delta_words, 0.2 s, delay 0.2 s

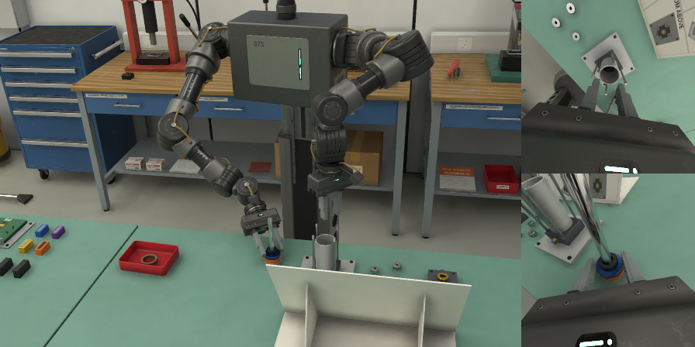R -27 981 1376, 31 50 -81, -93 0 -36, 46. L 134 802 1279, 0 100 0, -86 0 -50, 30. Camera 1018, -3 47 88, 100 6 0

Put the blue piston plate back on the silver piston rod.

R down 3 near 1 tipaway 0 open 15 L right 0
